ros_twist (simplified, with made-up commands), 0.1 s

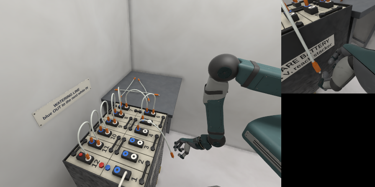R 249 381 777, -28 65 -71, 95 10 -29, 16, tips 17 25 107, 17 68 108, 6 44 74. Base. Camera -173 637 1479, 83 -11 -54, -13 -99 -1

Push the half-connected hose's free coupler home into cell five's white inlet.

twist: {linear: {x: -0.003, y: 0.006, z: -0.005}, angular: {x: 0.00, y: 0.00, z: 0.00}}
gripper: {position: 0.016}
thumb: {thumb_x: 0.000, thumb_y: 0.000, thumb_z: 0.000}
index: {index_x: 0.000, index_y: 0.000, index_z: 0.000}
middle: {middle_x: 0.000, middle_y: 0.000, middle_z: 0.000}
cmd_vel: {linear: {x: 0.000, y: 0.000}, angular: {z: 0.00}}
